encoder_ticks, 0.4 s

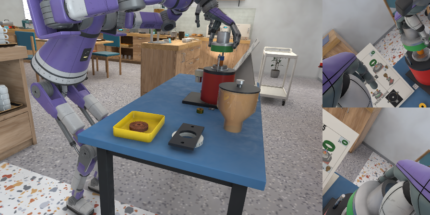R joints 135 -3 -88 54 -112 76 -124, 671 96 991, 0 0 -100, 100 6 0, 81, tips 15 0 126, 21 96 126, 4 97 126, -12 93 122. L joints 117 59 -45 104 75 -97 29, 542 276 1062, 0 0 -100, -99 16 0, 28, tips 16 -17 124, 15 -77 125, 6 -44 74, -10 -40 66. Torso joints 313. Base. Camera 844 -873 1057, -38 86 -34, 91 42 4
3589,2020,1046,2664,778,2913,637,81,15,0,126,21,96,126,4,97,126,-12,93,122,3376,2718,1533,3236,2903,943,2374,28,16,-17,124,15,-77,125,6,-44,74,-10,-40,66,313,0,0,2048

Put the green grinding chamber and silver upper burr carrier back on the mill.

3575,2014,1030,2667,765,2907,645,66,17,29,125,19,78,128,5,87,126,-13,91,122,3376,2718,1533,3237,2903,943,2375,28,16,-17,124,15,-77,125,7,-44,75,-10,-40,65,313,0,0,2048
